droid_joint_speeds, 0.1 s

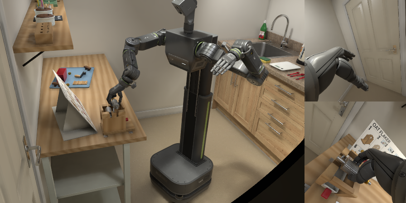R joints 91 -2 -106 60 58 -75 92, 645 38 168, 3 -2 -100, 93 -37 4, 30, tips 12 18 105, 20 60 105, 5 60 106, -9 36 47, -18 35 43. L joints 133 114 -89 118 84 -66 37, 390 502 450, 57 -25 -79, -79 -45 -42, 81, tips 13 10 103, 18 -89 104, 3 -90 105, -11 -90 102, -24 -88 86. Torso joints 806. Base. Camera 1374 1240 924, -57 -68 -47, -78 63 2

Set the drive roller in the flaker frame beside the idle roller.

[-0.10, 0.02, 0.05, -0.02, -0.12, 0.01, 0.00, 0.81, 0.000, 0.000, 0.000, 0.000, 0.000, 0.000, 0.000, 0.000, 0.000, 0.000, 0.000, 0.000, 0.000, 0.000, 0.000, 0.00, 0.00, 0.00, 0.00, 0.00, 0.00, 0.00, 0.00, 0.000, 0.000, 0.000, 0.000, 0.000, 0.000, 0.000, 0.000, 0.000, 0.000, 0.000, 0.000, 0.000, 0.000, 0.000, 0.000, 0.000, 0.000, 0.00]
